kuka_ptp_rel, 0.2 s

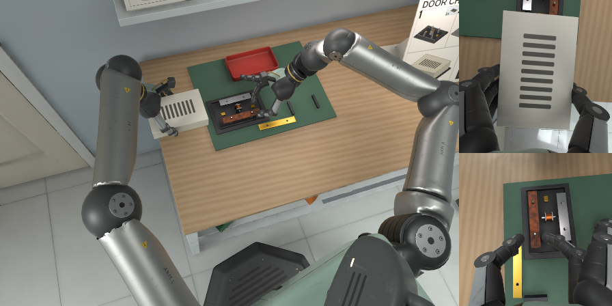R joints 98 56 -88 96 -68 25 149, 587 -200 73, 12 56 -82, 98 -21 0, 28, tips 0 -27 144, 23 97 134, 0 18 145, -23 102 130. L joints 111 9 -118 48 -69 55 125, 673 55 98, -10 -43 -90, -98 21 1, 99, tips 0 60 145, 23 -57 146, 0 -57 146, -23 -57 146. Torso joints 527. Base. Camera 215 187 967, 29 -24 -93, -50 -86 7

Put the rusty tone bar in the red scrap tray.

R: PTP_REL {A1 -0.28, A2 -0.23, A3 0.00, A4 0.00, A5 0.27, A6 -0.26, A7 0.16}
R: GRIP(33.0)
R: SET_thumb({thumb_x 0.0, thumb_y 3.8, thumb_z -0.3})
L: GRIP(84.2)
